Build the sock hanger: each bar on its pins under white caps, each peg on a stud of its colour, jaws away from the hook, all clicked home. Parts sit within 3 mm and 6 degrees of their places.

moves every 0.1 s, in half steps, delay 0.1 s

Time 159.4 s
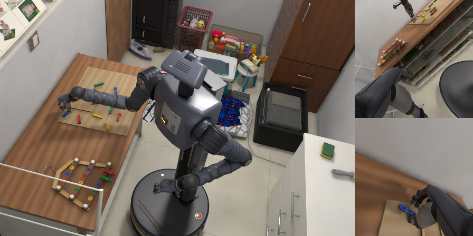C548 R379893600500600499417501556024t515527625i522566625m504566625r488548617l479539560e478862593 L533896476500600500594500466096t515512623i521394624m504394625r487393622l472396602e622847503

R500508500
R500516500502502501500
R501522498
R501524498
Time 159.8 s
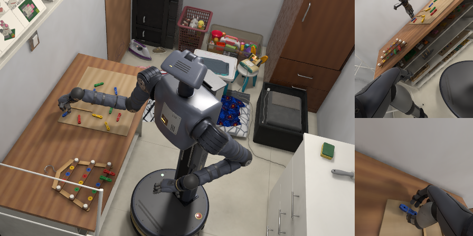C548 R379896600500600500417500556024t515527625i522566625m504566625r488548617l479539560e479862593 L533896476500600500594500466096t515512623i521394624m504394625r487393622l472396602e622847503

R500522500
R500516500
hold
Rr500501501
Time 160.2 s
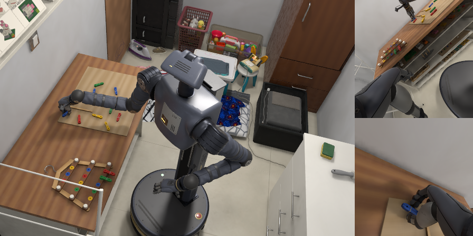C548 R379899600500600501417500556024t515527625i522566625m504566625r488547616l479539560e479862592 L533896476500600500594500466096t515512623i521394624m504394625r487393622l472396602e622847503

Rr500502501
Rr500503501
Rt500507499i500497500m500497500r500504502
R501504498
Rt500506500m500497501
